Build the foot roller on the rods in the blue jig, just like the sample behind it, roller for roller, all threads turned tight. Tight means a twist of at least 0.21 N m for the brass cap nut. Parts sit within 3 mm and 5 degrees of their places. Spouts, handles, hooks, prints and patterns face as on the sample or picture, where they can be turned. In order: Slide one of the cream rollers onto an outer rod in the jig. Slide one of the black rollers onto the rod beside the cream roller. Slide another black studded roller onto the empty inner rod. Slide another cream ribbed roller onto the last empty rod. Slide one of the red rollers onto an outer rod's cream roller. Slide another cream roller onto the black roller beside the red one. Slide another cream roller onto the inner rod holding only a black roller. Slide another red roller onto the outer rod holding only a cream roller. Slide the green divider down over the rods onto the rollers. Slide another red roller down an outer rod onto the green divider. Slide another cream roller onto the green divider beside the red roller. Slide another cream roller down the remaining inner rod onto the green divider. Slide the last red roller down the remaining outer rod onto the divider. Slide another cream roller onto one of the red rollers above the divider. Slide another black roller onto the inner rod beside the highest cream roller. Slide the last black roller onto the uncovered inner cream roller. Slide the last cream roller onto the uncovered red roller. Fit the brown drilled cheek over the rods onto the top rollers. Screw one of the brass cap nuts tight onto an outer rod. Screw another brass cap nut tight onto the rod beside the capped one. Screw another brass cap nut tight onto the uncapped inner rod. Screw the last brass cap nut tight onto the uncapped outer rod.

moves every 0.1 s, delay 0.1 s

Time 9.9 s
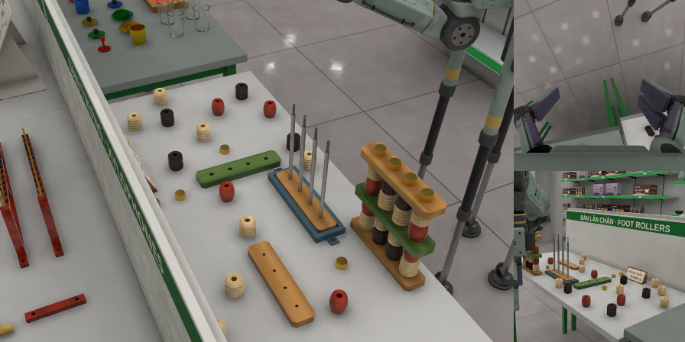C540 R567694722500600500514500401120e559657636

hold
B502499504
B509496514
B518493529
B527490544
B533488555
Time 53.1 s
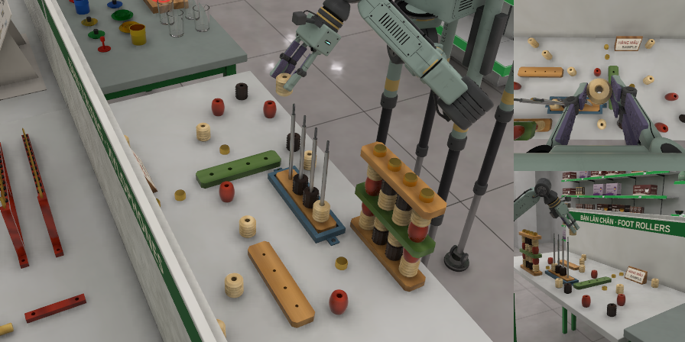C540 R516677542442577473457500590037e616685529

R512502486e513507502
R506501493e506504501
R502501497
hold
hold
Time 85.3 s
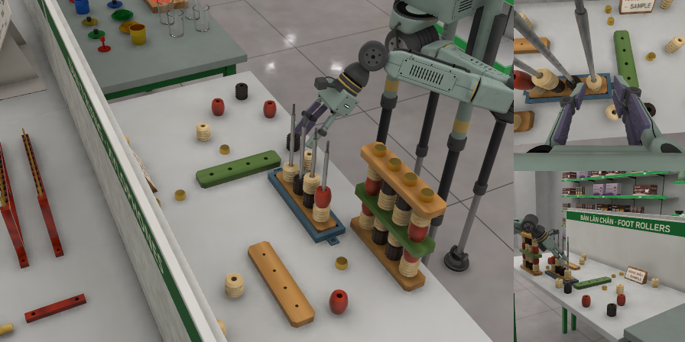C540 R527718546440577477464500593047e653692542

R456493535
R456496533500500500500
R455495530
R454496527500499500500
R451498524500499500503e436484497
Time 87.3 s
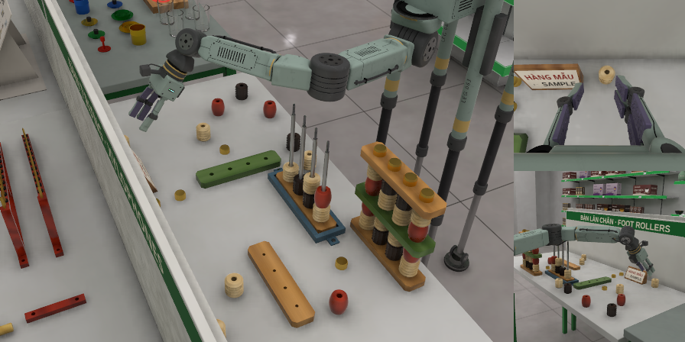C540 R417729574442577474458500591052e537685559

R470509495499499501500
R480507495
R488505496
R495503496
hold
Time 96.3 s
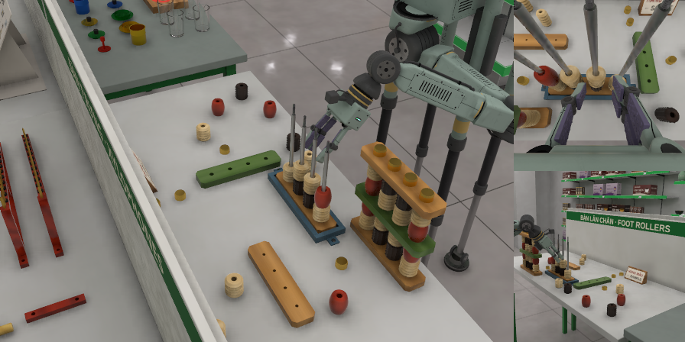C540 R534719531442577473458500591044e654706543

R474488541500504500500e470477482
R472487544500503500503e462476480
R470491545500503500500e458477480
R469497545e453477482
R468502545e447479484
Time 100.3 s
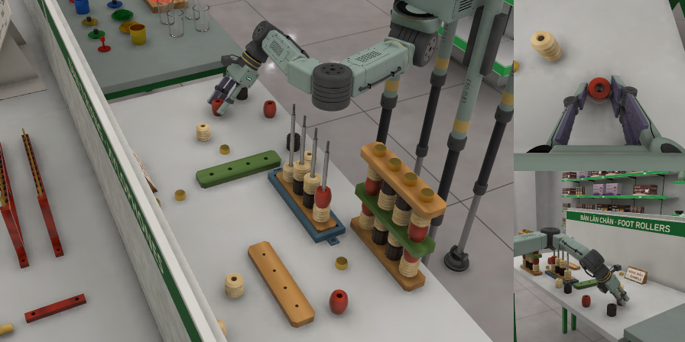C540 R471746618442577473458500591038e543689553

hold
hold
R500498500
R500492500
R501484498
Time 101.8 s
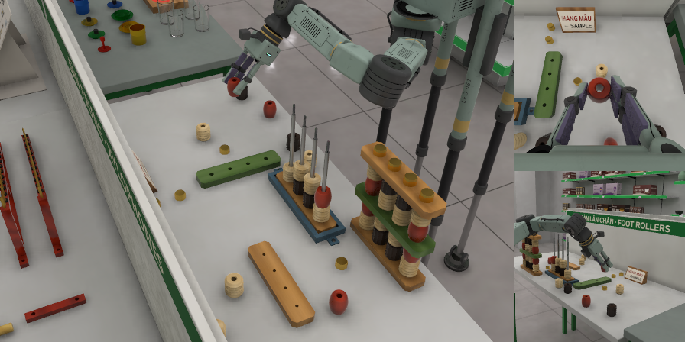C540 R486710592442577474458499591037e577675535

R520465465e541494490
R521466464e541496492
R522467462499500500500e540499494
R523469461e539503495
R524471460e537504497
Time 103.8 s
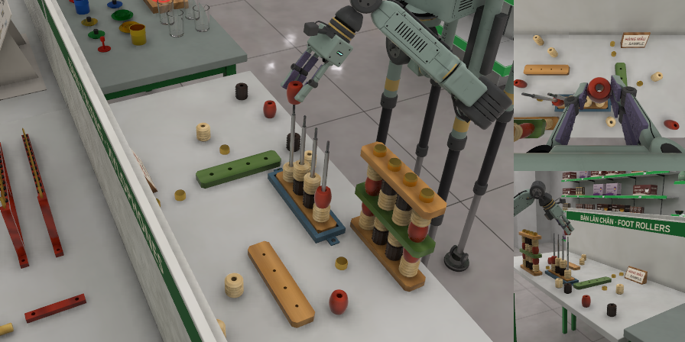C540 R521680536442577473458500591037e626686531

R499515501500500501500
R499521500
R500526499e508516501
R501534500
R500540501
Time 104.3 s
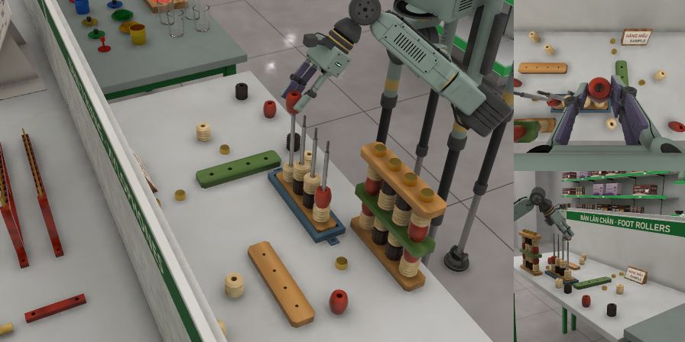C540 R521689536442576473458500591037e629692531

R500547500
R500550500
R500551500e512533508
R500547500
R500537500
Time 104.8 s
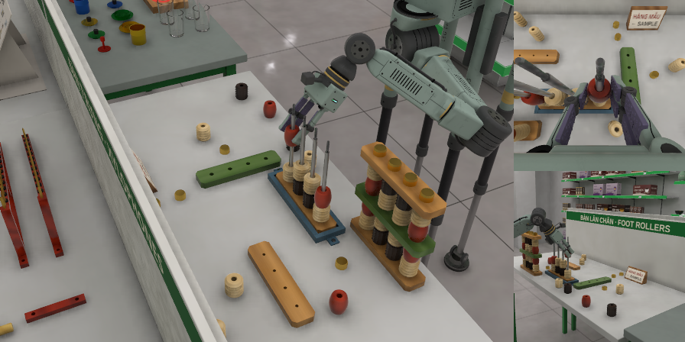C540 R521713536441576473458500591037e634710534

R500529500
R500520500
R501513500500500499510
R501506500500500499506
R500502500500500500500
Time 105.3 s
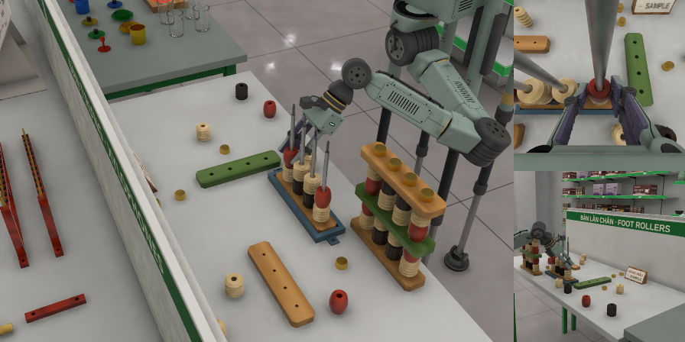C540 R521728536442576473458500591038e637719537

hold
hold
hold
R506496502
R513492505
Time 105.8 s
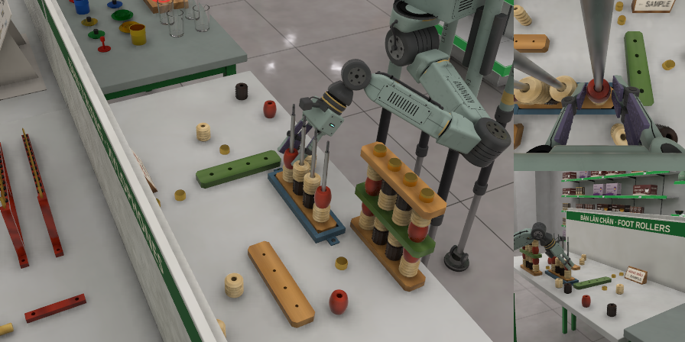C540 R521728537442576473458500591043e637719537

R520487508
R521486510500500499503
R516490512501500498500
R507498514502500495509
R497507519504499492500
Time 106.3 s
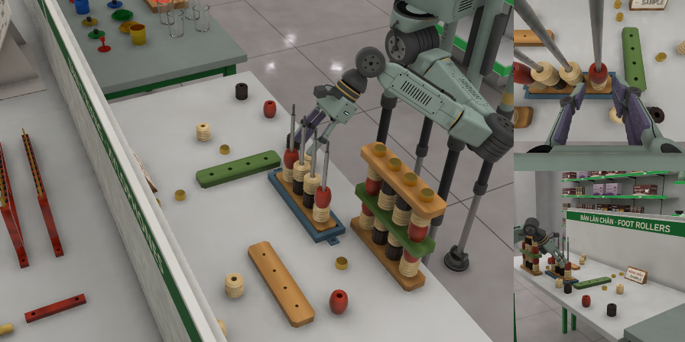C540 R530723542443578473457500591047e643717539

R490513525506499488513
R485518530508499485500
R481521531508499484512
R474522526507500486500
R467522520505500488500e444488490
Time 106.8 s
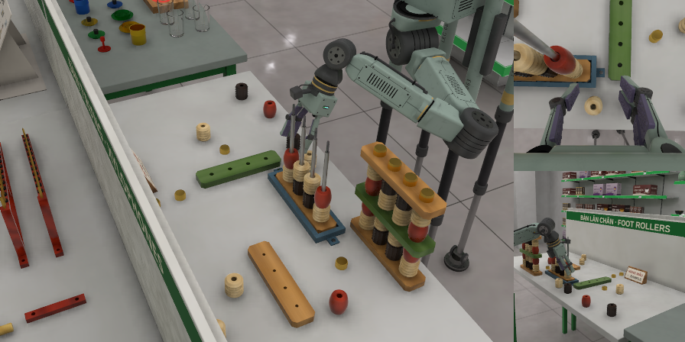C540 R523731556464592482456500590067e624707531

R468518511503501493500e456493496
R472513505502502496500
R481508500
R488504499
R494502499
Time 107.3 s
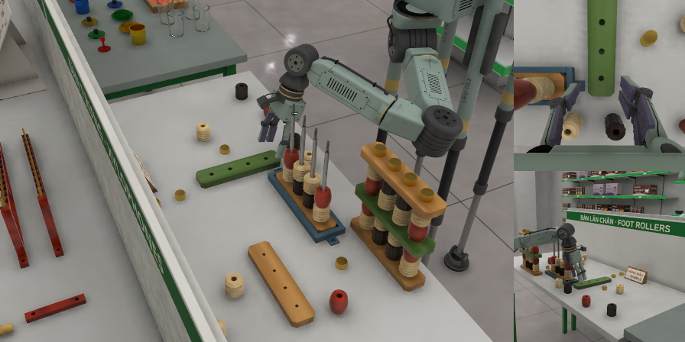C540 R509739560474596487458500591067e603704528

hold
hold
hold
hold
R500505500
R500511501
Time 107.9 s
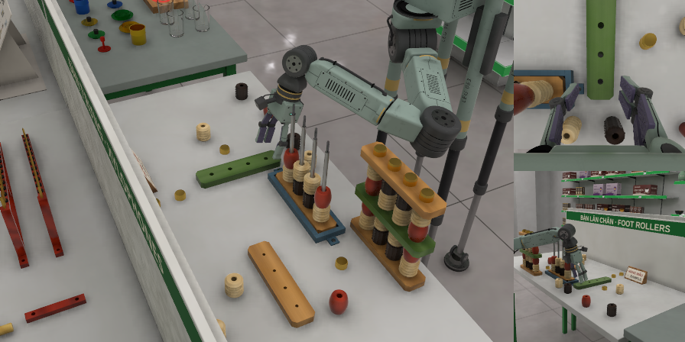C540 R508739560473595487458500591067e602705529

R500516501
R500518500
R500516500500501500500
R500510500
hold
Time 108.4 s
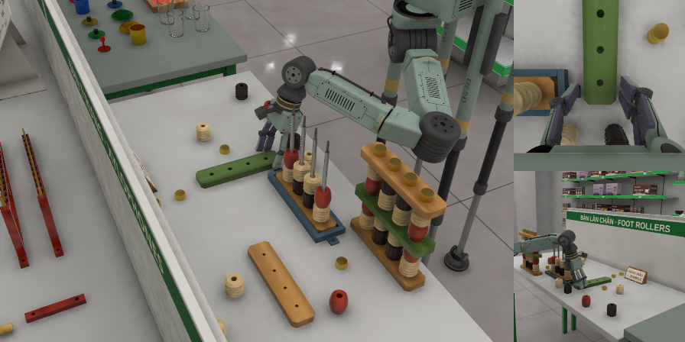C540 R508747560473595487458500591067e603709529

hold
R500500500500500500460
R500500500500500500460
R500500500500500500460
R499500500500500500460
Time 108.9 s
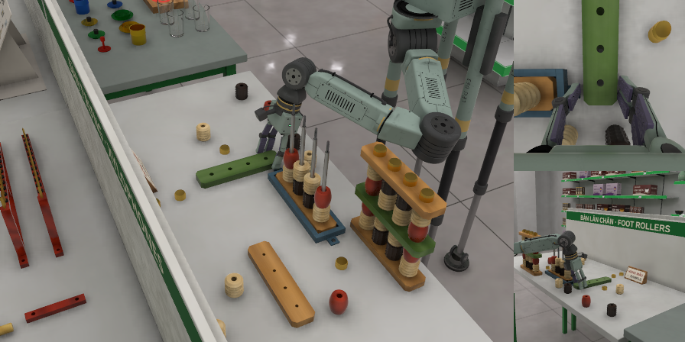C540 R508748560473595487458500591054e604710529

R499500500500500500460
R500500500500500500490
R500500500500500500490
R500500500500500500490
R500499500
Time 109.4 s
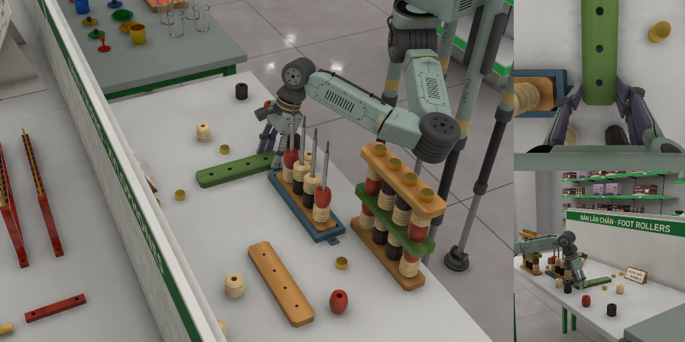C540 R508748560473595487458500591053e603710529

R500492500
R500483499500499500500
R500469498500495501500
R501458496500491501500e494476497
R501451494500486500500e493457497
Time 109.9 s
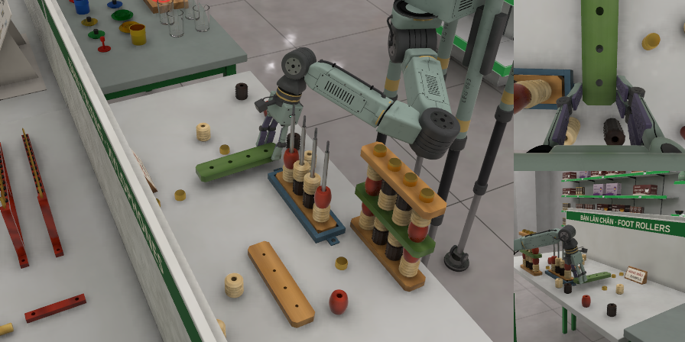C540 R508738559473595486454500589053e602706529

R501447493500483500500e496443499
R501447493499482500500e498435504
R501448492499481501500e500442507
R501449492500481501500e501442512
R501453493500482500500e500451513
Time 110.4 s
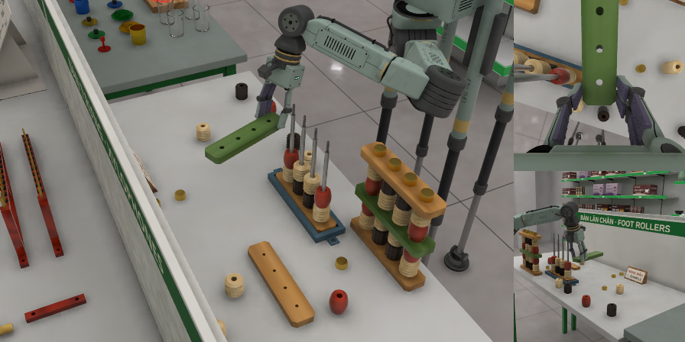C540 R508711556479595479428500570053e599678530

R501455493499481500500e496460513
R501460494499481501500e493471511
R502466494499481501500e494475511
R502470495500481500500e494478511
R503475495500481500500e494480510
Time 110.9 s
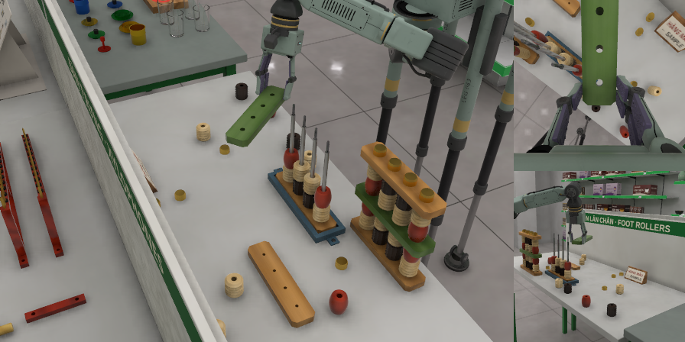C540 R509688552489596473407500537053e597656537

R503480496499481500500e493484509
R503485496499481500500e492491506
R504488495499482500500
R505491493499482500500
R506494492499481500500
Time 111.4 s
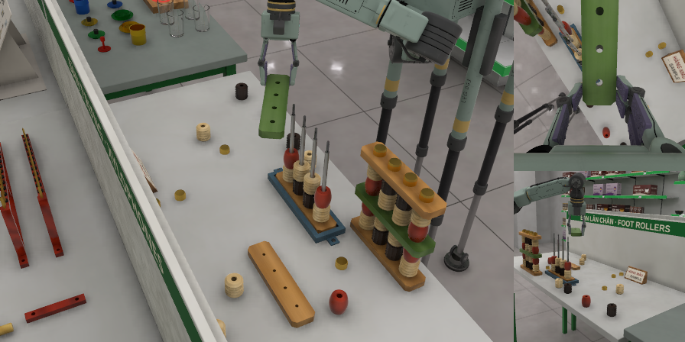C540 R511680550498596470400500506053e594651540

R507497490499481500500
R508499488499482500500
R510501486499483500500e505495502
R510502485499483500500e506496501
R509503486500486500500e505498500
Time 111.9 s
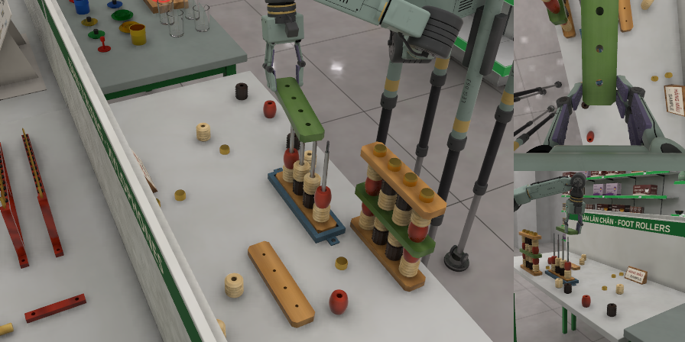C540 R515680544508595471404500473053e594648542

R507504488500489500500e505500500
R505503492499493500500
R503501496499496500500
R501500498
hold
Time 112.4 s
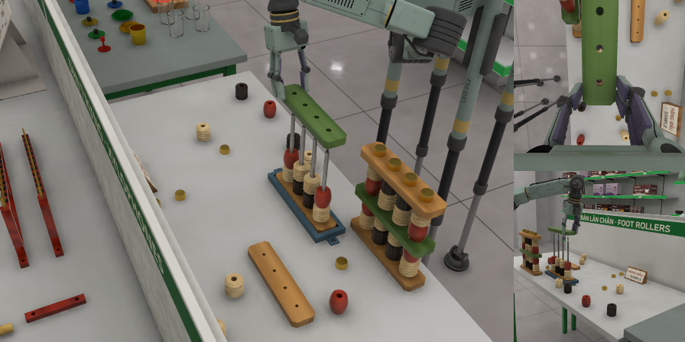C540 R518681539512595473409500458053e596648542

hold
hold
hold
R500505500
R500511500500499499500
R500515500
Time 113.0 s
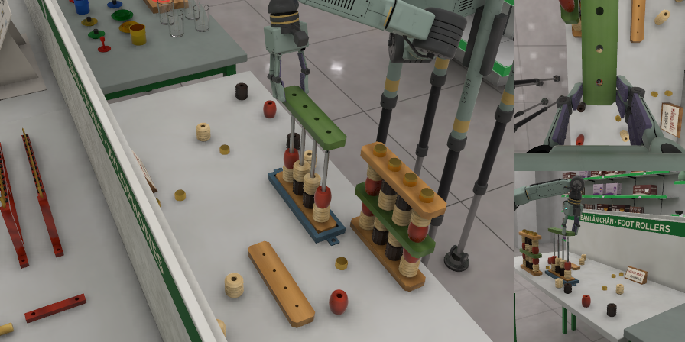C540 R518683539512595473409500458053e596648541

R500515501
R500513500499500500500
R500509500
Re502499500
hold
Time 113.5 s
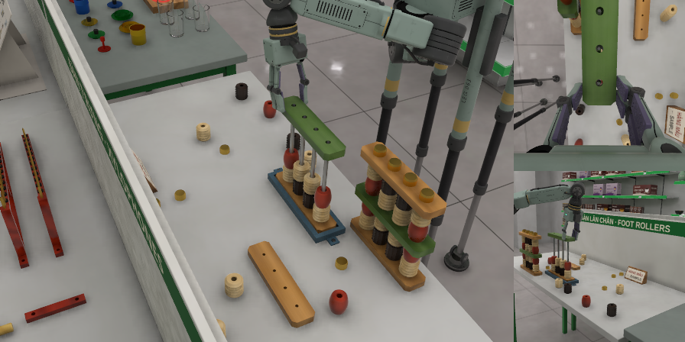C540 R518690539513595473410500457053e597652539

hold
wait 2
R501505500
R501511501
R500521501
R500529500e502511494
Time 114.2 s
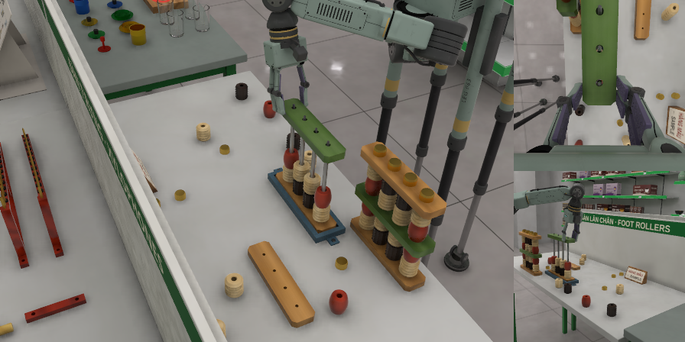C540 R518693539513595473410500457053e597654538

R500538500e503514493
R500543500e502517492
R500540500e501518492
R500534500e501514494
R500522501
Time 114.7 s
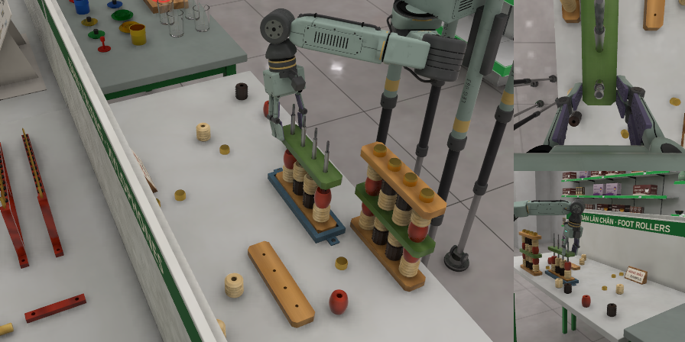C540 R518712539513595473410500457053e598661535

R500514501500500500512
R500506500
R500502500
hold
hold
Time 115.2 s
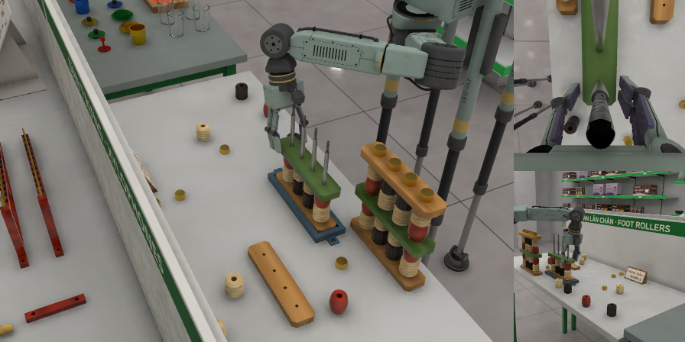C540 R518719539513595473410500457066e598664534

hold
R497497506
R494494514
R490490522
R487488526e482491506
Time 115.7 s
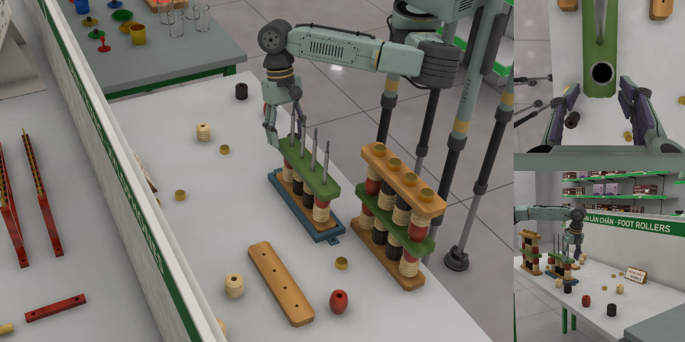C540 R517717543513595473410500457065e596663534

R488489523e482491506
R489492515e486493505
R490495500
R489498486500500500497
R487499470499500500500
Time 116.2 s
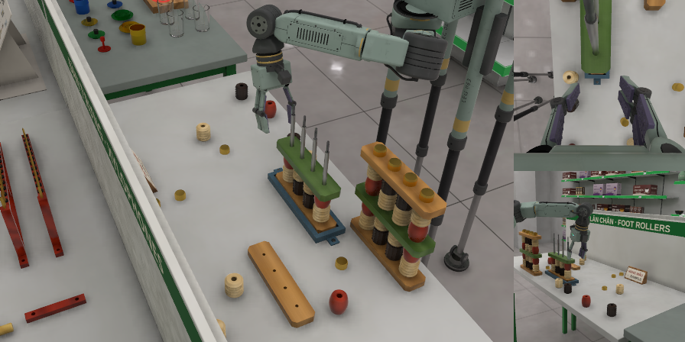C540 R510713550513595473410500457065e588660537

R484500459498500499496
R481501452e490504501
R480501451498500500500e487503502
R481500452498501500500e486504502
R482500455498501500500
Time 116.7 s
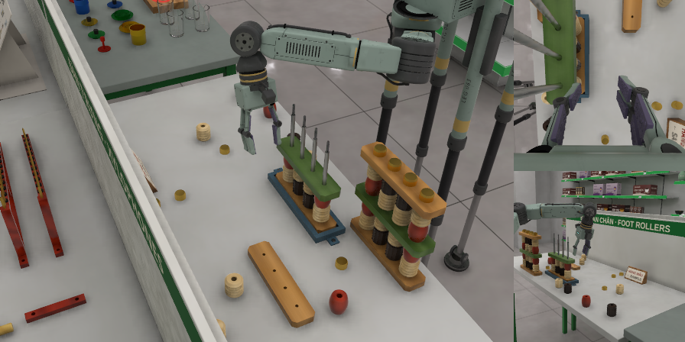C540 R501713527515595471410501457060e583662537

R485500462498500500500
R488500470497500500497
R493500480
R496499488
R498499494
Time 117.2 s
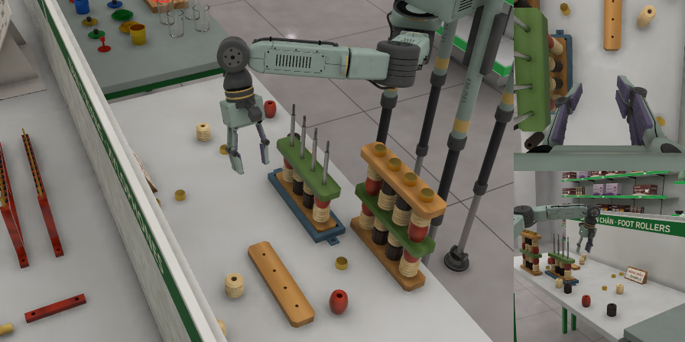C540 R495713511515594469410500457057e575665538

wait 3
R500500500
hold
hold
B500501500
B499505500
B499510500
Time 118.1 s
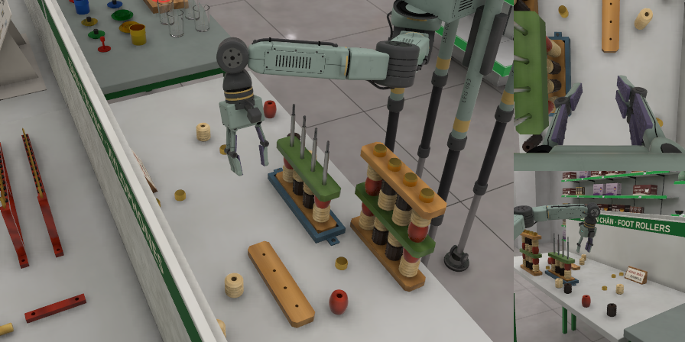C540 R495713510515594468410500457057e575665538

B498515500
B498520500
B497525500
B497530500
B497533500
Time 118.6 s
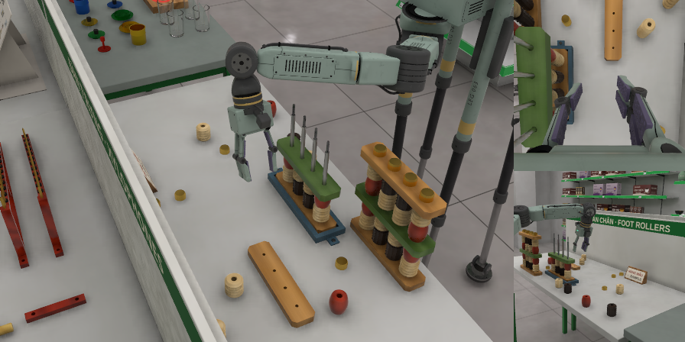C540 R500713504515593468410500457057e581665532

B497536500
B496539500
B495541500
B495542500
B496544500
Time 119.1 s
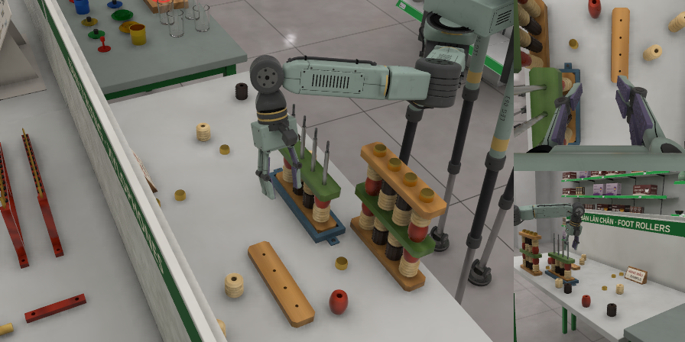C540 R515713487515594468410500457057e597665514

B496543500
B496544500
R500500500 B496542500
B496540500
B496538500
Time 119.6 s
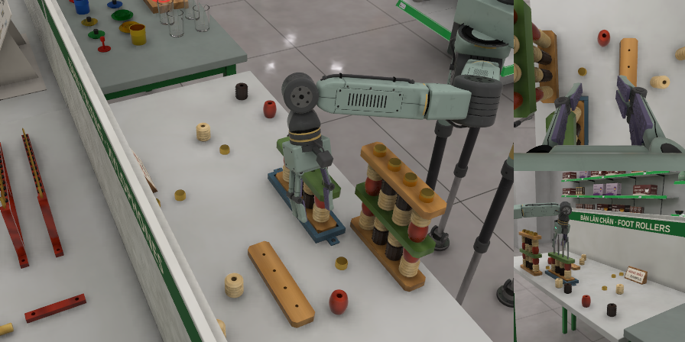C540 R531713470515594468410500457057e613665497

B496536499
B496532500
B497529500
B498524500
B498519500
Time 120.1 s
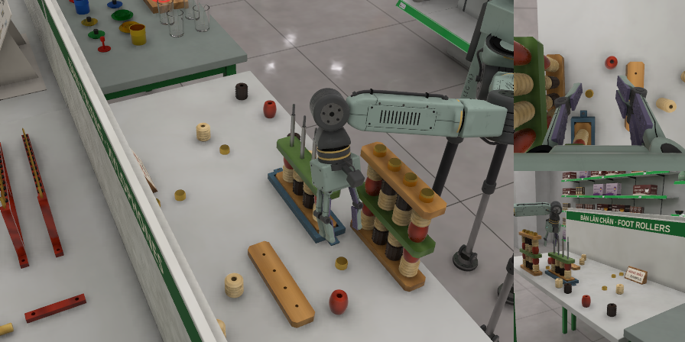C540 R542713458515594468410500457057e622665487

B498515500
B499510500
hold
hold
hold
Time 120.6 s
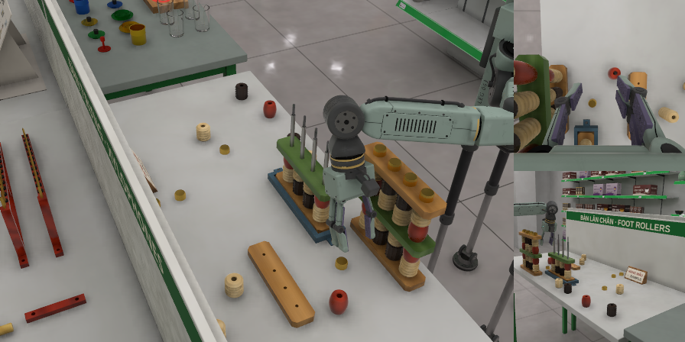C540 R547713453515594468410500457057e627665481

hold
hold
hold
hold
R498505495
R495512489
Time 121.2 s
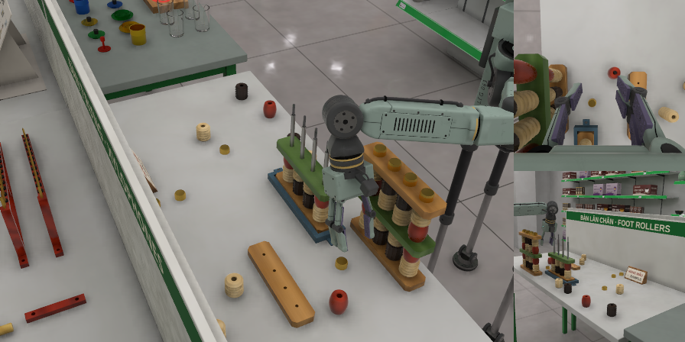C540 R547713453515594468410500457057e627665482

R492521482499500499500
R490526476499500499497
R490525477
R491522480499500500497
R493515486
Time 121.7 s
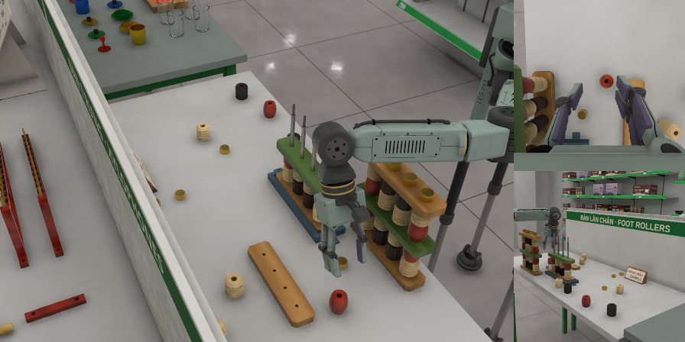C540 R542723444516593468410501457054e621673482

R496509491
R498504496
hold
R500500500
hold
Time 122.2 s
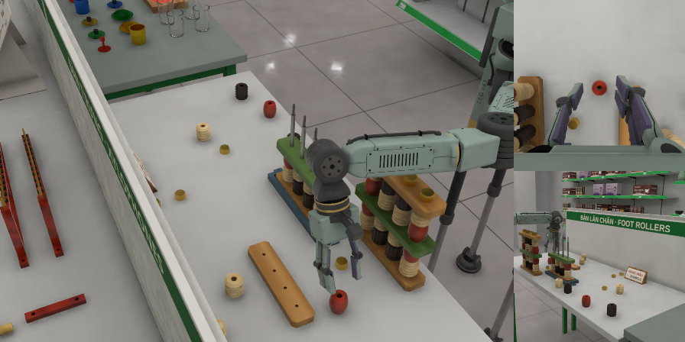C540 R540728440516593467410500457054e618676482

hold
Re501492502
Re500480506
Re499474509
Re497477509
Re497478510
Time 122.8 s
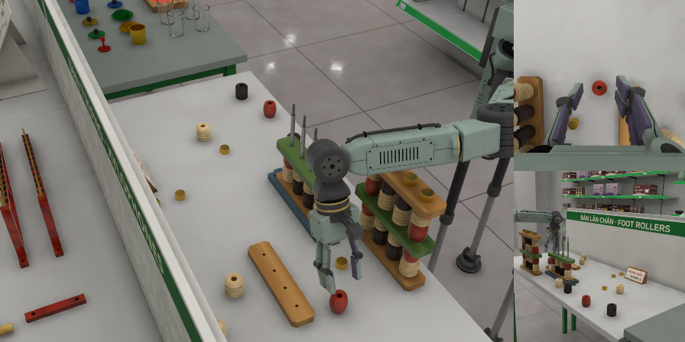C540 R540728440516593467410500457054e617667485

Re495478512
Re494479513
Re494480514
Re493482514
hold
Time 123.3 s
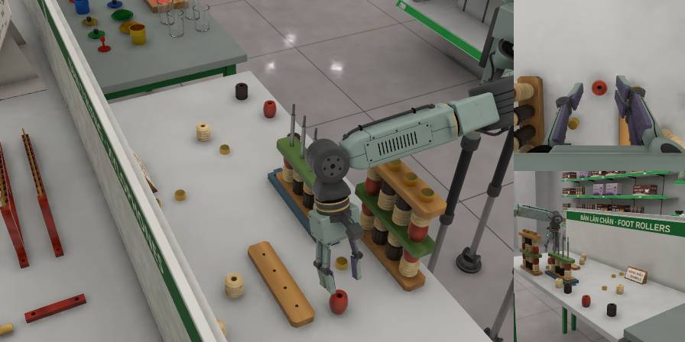C540 R540728440516593467410500457054e615658491

hold
hold
R500507500
R500514500e503510493
R500523500e505518488
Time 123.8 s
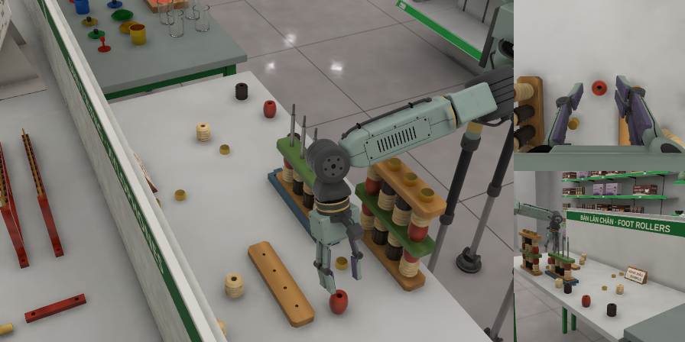C540 R540728439516593467410500457054e614656492

R500527500e505524486
R500529500e504524488
R499527500e503523490
R500519500e503516493
R500513500e503511496
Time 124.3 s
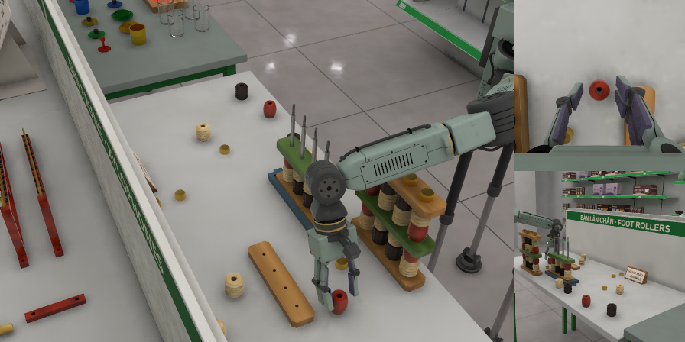C540 R540742439516593467410500457054e615667486

Re502506498
R500502500
hold
R500500501500500500460
R500500500500501500460
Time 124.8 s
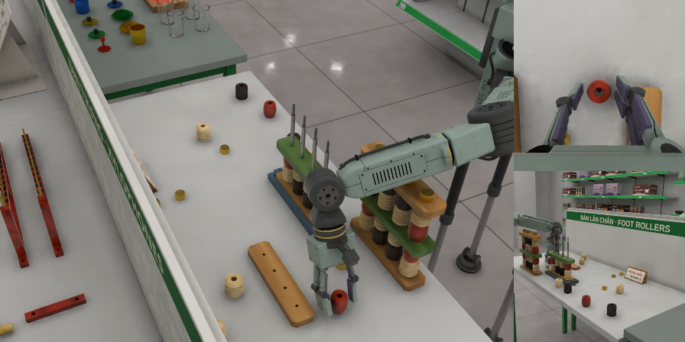C540 R540745439516593467410500457054e616671485

R500500500500501500460
R500500500500500500460
R500500500500500500461
hold
hold
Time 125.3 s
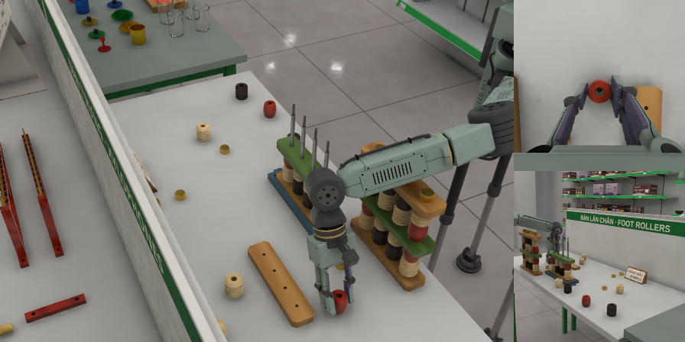C540 R540745440516593467409500458038e616671485

hold
R500498500
R500492500
R500484502
R500473507500504500500
